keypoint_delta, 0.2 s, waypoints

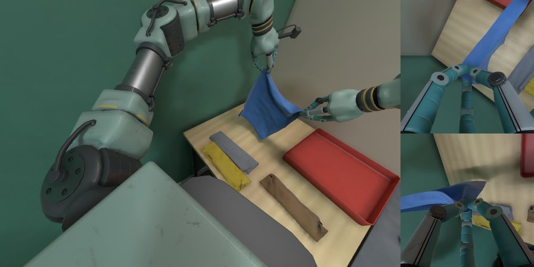R 387 332 367, -22 79 57, -28 51 -82, 0, tips 0 -6 148, 6 3 149, -10 5 149. L 271 253 545, 47 88 9, 7 6 -100, 0, tips 0 7 148, 7 -2 149, -8 -5 149. Base. Camera 591, 0 77 64, 100 0 0

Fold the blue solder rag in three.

R506489509519502504516508494t500513493i482490488m520489488 L508512507506496513506493513t500491495i488505494m511507494 B500500500
